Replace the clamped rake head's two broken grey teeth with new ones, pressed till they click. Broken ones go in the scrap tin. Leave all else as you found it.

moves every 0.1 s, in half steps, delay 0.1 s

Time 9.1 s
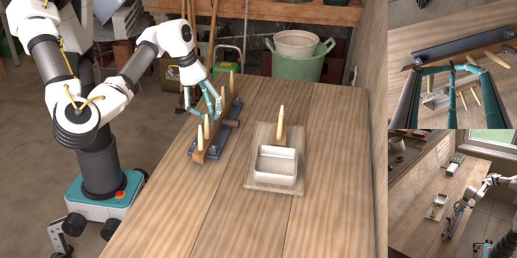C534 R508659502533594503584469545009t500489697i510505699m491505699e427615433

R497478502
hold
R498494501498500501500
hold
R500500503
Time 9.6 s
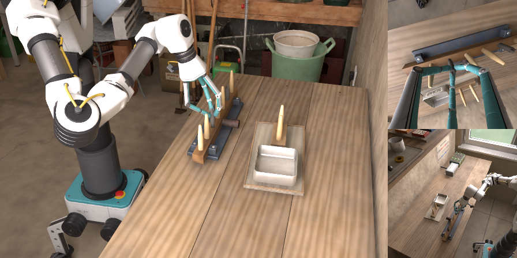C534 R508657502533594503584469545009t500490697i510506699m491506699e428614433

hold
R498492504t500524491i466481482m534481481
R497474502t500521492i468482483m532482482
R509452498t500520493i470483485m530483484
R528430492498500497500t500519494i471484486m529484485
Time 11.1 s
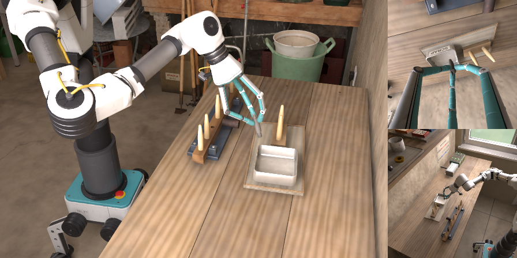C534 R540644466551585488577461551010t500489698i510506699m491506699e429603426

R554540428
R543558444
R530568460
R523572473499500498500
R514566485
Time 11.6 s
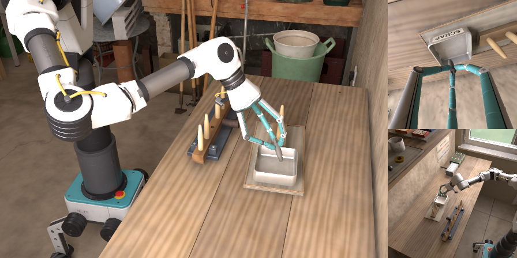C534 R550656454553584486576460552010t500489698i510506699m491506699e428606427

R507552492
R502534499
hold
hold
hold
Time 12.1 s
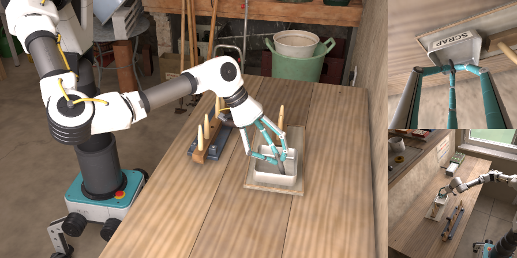C534 R551664452554583486576460552010t500489698i510506699m491506699e427609428

R498498501
hold
Rt500512496i480490491m520489491
Rt500504499i493496498m507496498
Rt500499500i501500500m499500500
Rt500499500i501501500m499501500
Rt500499500i501501500m499501500
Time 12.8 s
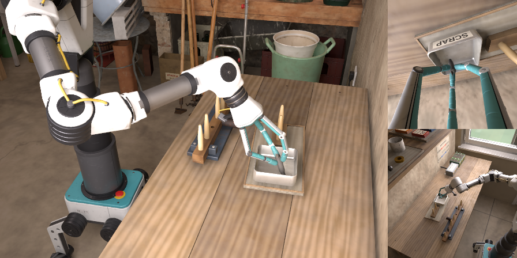C534 R551664452554583486576460552014t500487699i512507700m489507700e427609428

Rt500498500i501501500m499501500
Rt500494500i505503500m494503500
Rt500490501i508504500m491505500
hold
hold
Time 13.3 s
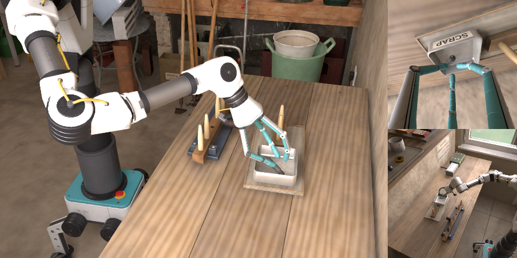C534 R551664452554583486576460552032t500478699i520511700m480512700e427609428

Ri501501500
hold
R498494504
R500484507
R502468513502500503500
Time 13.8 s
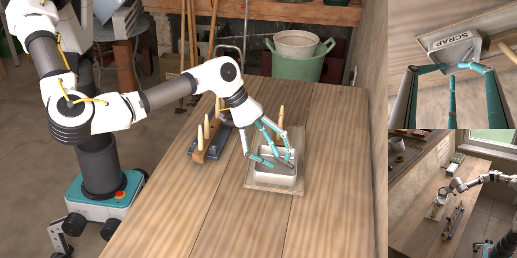C534 R551663453553583486576460552035t500477700i521512700m479512700e427609428

R505442526505500506500
R510420540508500511500
R515412561512500516500
R520414577517500520500e577462528
R523432595518500521500
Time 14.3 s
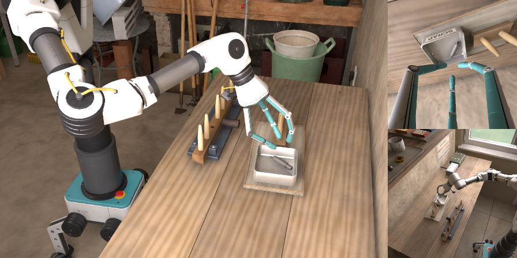C534 R553649462546588492579463549035t500477700i521512700m479512700e438603431

R525452605518500521500
R523476609514500519500
R523492602512500516500
R518500581
R511502556505500506500
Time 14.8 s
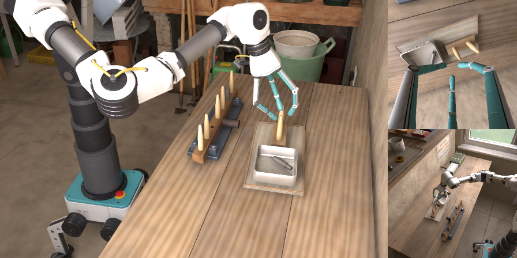C534 R557644484534594501584469546035t500477700i521512700m479512700e453601443

R505500531
R501498514
hold
hold
R498510504t500501500i499500500m501499500
R498526504500500497500t500505499i494496498m507496498
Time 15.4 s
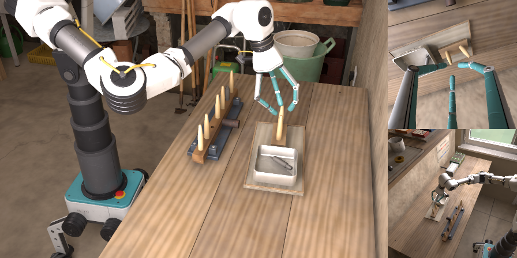C534 R558645487533594502584470545035t500477700i521512700m479512700e455601445

R497550502t500501500i498499500m502499500
R497564502
R497568502
R500562503i501501500
R500550503
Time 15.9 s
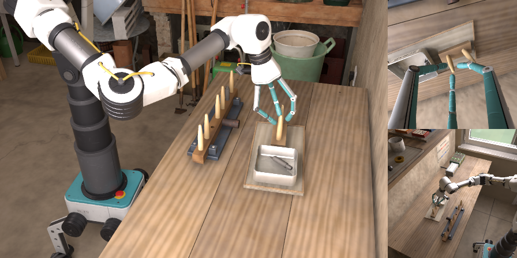C534 R558656488534594503584469545030t500478700i518510700m482511700e452607446

R500538503
R500522503
hold
hold
hold
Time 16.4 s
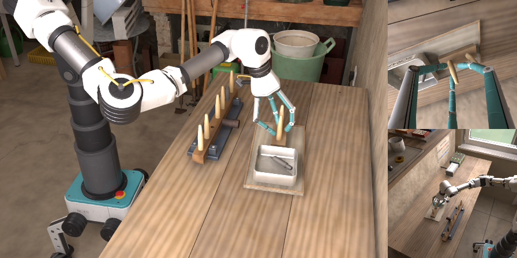C534 R558663488534594503584469545031t500478700i519511699m482511700e452609447

R497498502t500503500i498499500m503498500
Rt500509500i493496500m508495500
Rt500504500i498499500m502499500
Rt500506498i492495498m508495497
Rt500502500i498499500m503498500
Rt500504500i497498500m504498500
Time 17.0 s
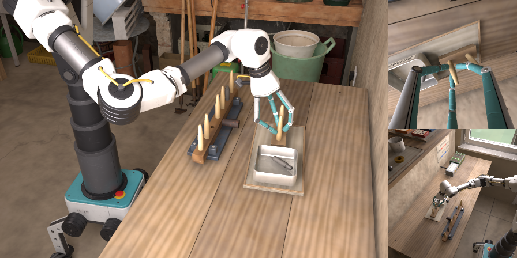C534 R558663488534594503584469545015t500486699i512507699m489507698e452609447

Rt500502499i497498499m502499499
Rt500509496i487492494m513492494
Rt500516493i478487489m521487489
Rt500517493i476487489m523487489
R500494503i477487490
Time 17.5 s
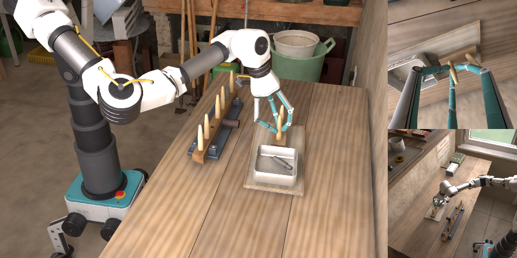C534 R558663488534594503584469545010t500488698i510506698m490505698e452609447

R500480503
R500464503m523487489
R497446502
R489434505e507470485
R465426510501500502500e496472478
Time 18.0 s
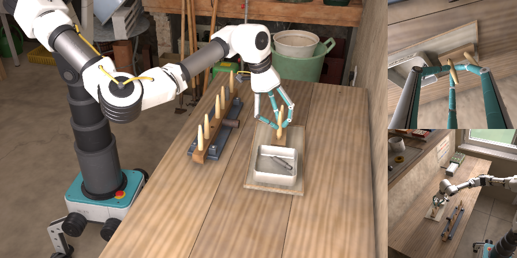C534 R558657488534594503584469545010t500489697i510507698m490506698e453606446

R439426518500498503500e486478471
R409444525499498506500e470492465
R388464533500498507500
R376482534500500507500
R373492536500500507500
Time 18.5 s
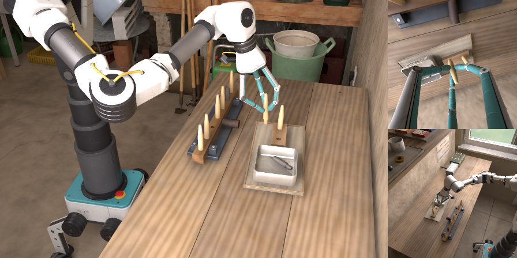C534 R542645492532595503584470546010t500489697i510507698m490506698e446604439

R373502536499500508500
R379508534
R390518533499500506500
R405524530
R426524524t500515495i478486490m524488489
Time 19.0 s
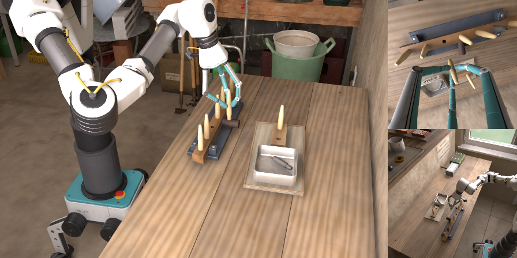C534 R516647499528596503585474546010t500489697i510507698m490506698e436609434

R447522519
R471514511
R488506507
hold
hold
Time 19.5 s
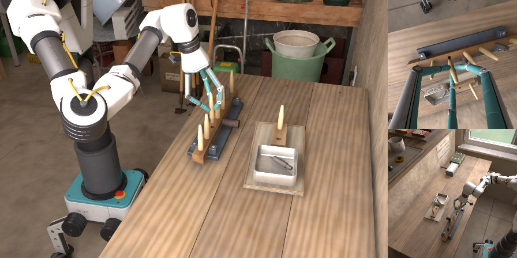C534 R507651501528596503585474546010t500489698i511506698m491506698e433611433

R502504503502500503500
R504510502504500505500
R504516502504500505500
R502516503
R500514503
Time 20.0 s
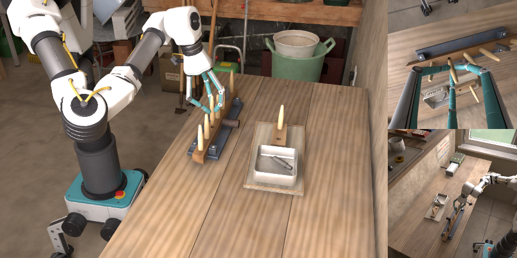C534 R508654502525597505586476545010t500489698i511506698m491506698e433612433

R500514503
R497512502i477488490
R497512502
R497510502
R500510503
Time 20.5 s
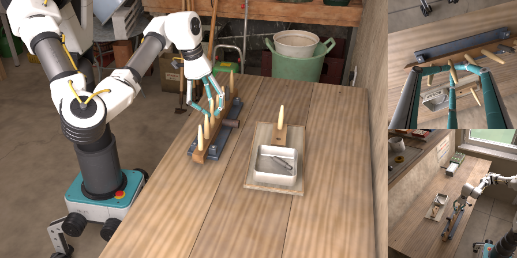C534 R508657502525597505586476545010t500489698i510506698m491506698e432613434

R501508502499500508500
R502506503496500518500e530488510
R505504504496500528500e549472513
R506506505494500532500e558458512
R505504504495500531500e558450507
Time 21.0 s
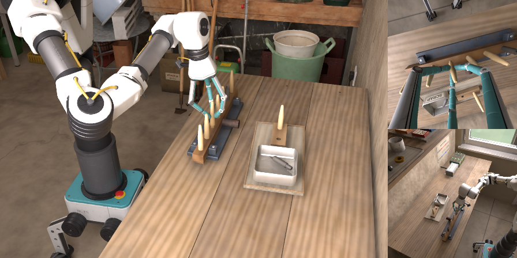C534 R508658502513599503588488545010t500489698i510507698m491506698e439609436

R502502503496500528500e549450506
R500500503497500520500
hold
hold
hold
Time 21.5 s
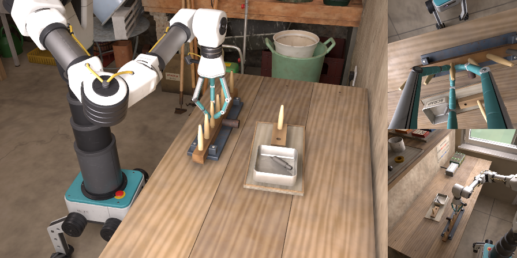C534 R508658502500600500589500546010t500489698i511506698m492506697e445603437

hold
R498504501t500520492i470483485m529484485
R498510501t500536482i453473469m546474469
R497516500t500545474i443467456m556468457
R498520501t500545474i442467455m556468456
R498524501t500544475
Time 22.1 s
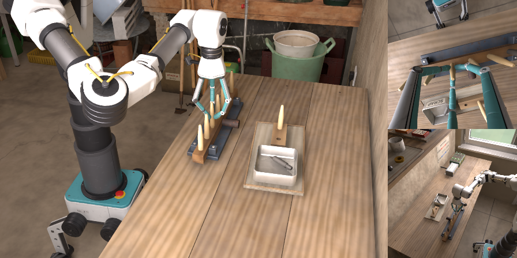C534 R508659502500600500589500546008t500490696i511506697m493506697e445604437

R498526501t500543476
R497526500i441467455
R496524501t500545474i442467457m554466458
hold
hold
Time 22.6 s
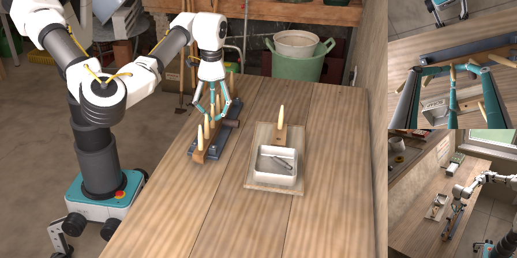C534 R508661502501600501589499546008t500491696i511506697m493507696e445604437

R497512502
R497502502
R497496502
R497492502
R497490502
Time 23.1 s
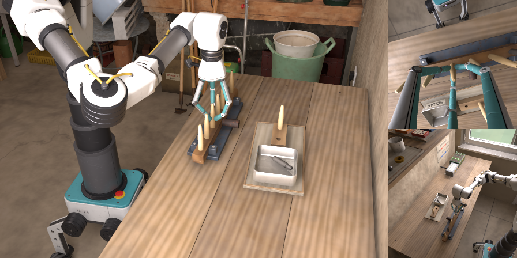C534 R508661502500600501589500546008t500491695i511506697m493507696e445604437

hold
R497492502
hold
hold
R497496502
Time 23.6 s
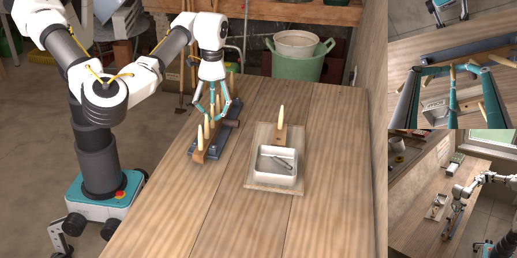C534 R508661502500600501589500546008t500491695i511506697m493507696e445604437

hold
hold
hold
R498498501
hold
hold
hold
R498498501500500500500
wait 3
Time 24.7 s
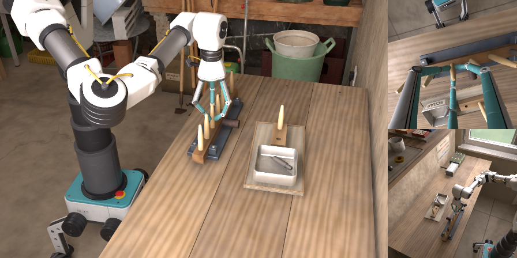C534 R508661502500600501589499546009t500490696i511506698m493507697e444604437

Rt500536482i451472468m545471469
Rt500515494i479488491m519488491
Rt500499500i500500501m500500501
Rt500499500i501501500m499500500
Rt500499500i501501500m499500500
Rt500498499i501500499m499500499
Ri501500499m499501499
Rt500498500
R500496503t500500501m499500500
R498480504t500501500e505482494
R500460503t500501500i501501500e512458486
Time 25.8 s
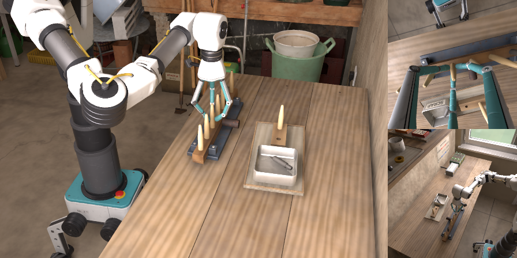C534 R508660502500600501589500546016t500487696i515508698m489509697e445604437

R500432503t500496502i503502501m495502502e515434477
R501410504500500497500t500494503i503503501m494502502e518418474
R503398520504500492500t500493503i503502502m494502502e517430483
R508400541508500484500m496501501e517450493
R515426571511500477500t500497501
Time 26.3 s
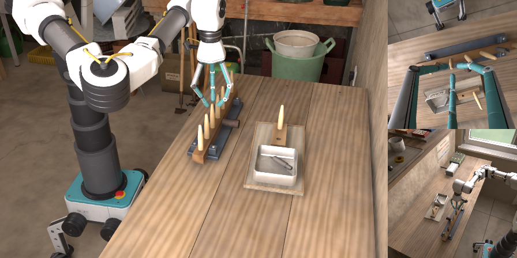C534 R509643504504600503589495546029t500480699i519511700m483511699e449590434

R524456597510500473500
R531480614512500472500
R533492620512500472500
R533498622510500473500
R533502620509500476500
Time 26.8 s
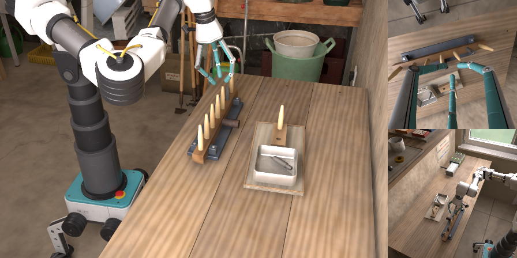C534 R517637527524597510586474544030t500478699i519510700m482511699e457593443

R530520609507500480500
R526544590507500485500
R514568559
R507582530
R500584510
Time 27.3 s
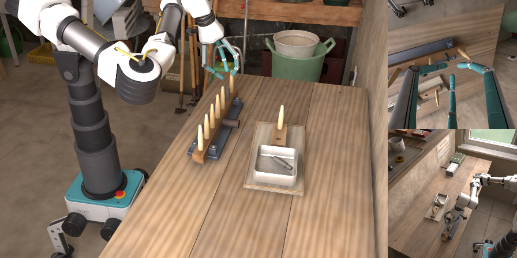C534 R522647544533593514583464543030t500478699i519510700m482511699e462602454

R498576501e470548500
R497562500
R497546502
R498528501
hold
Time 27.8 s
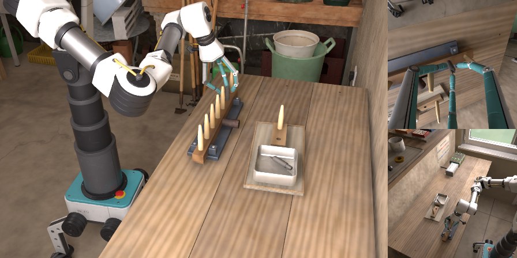C534 R522660544533593514583464543030t500478699i519510700m482511699e458609454

hold
hold
Rt500502500i497499500m501499500
R498498504t500507500i493496500m506496500
Rt500511500i490495500m509494500
Rt500507498i491495497m508495498
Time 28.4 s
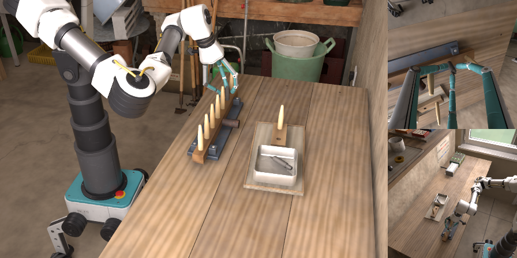C534 R522661544533593514583464543017t500485699i513507700m487508699e457610455

Rt500500501i499499499m500500501
Rt500508497i490494496m509495496
Rt500520493i476486490m524486490
Rt500531486i463479480m537479480
Ri463478479m537479479
R498494501m537479479
R500488503i463478479
R500484503
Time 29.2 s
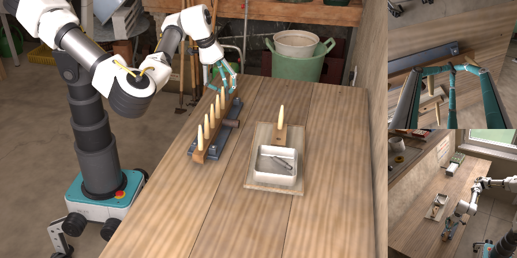C534 R522661544533593514583464543009t500489698i509506699m490506699e457610455

R500480503
R500476503
R500474503500500497500
R497478502
R497488502
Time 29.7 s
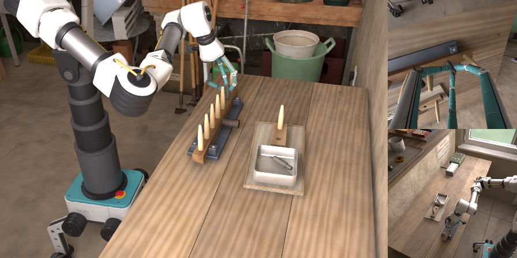C534 R522657545534593514583464543009t500490697i509506699m490506699e458608455

R498498501
hold
hold
R498482501
R503464500t500524490i466480481m534480481
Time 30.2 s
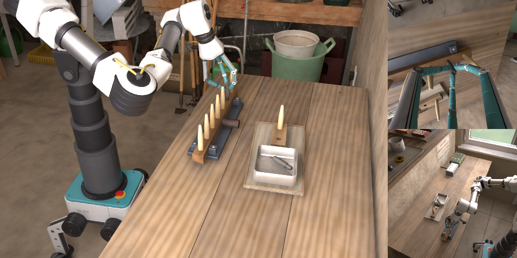C534 R522657544533593514583464543009t500490697i509506699m490506699e458608455

R520438490499500498500t500522492i469481483m531482483
R538426477498500497500t500520493i470483485m529483485
R547434443495500494500t500519493i472483485m528483485
R550454409491500492500t500519493i472484486m527484486
R541478383490500490500i473485487m527485487
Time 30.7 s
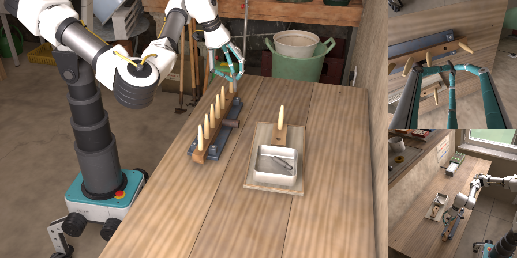C534 R529645539536593513582462544010t500489698i509506699m490506699e461602453

R535490372490500490500t500518494i474485487e449474423
R531498370489500488500m526485487e442478424
R530498372491500487500e438478429
R530500372488500487500m526486487e437482435
R530500372488500487500i474486488
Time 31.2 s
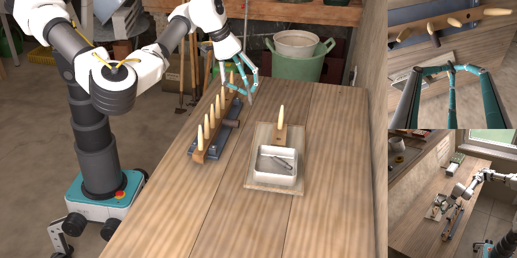C534 R538643508544590506578459547010t500489698i509505699m490506699e448596435

R529500370488502487500
R529500370489502488500
R529500370492502489500
R529502374492500489500
R528514383493500490500
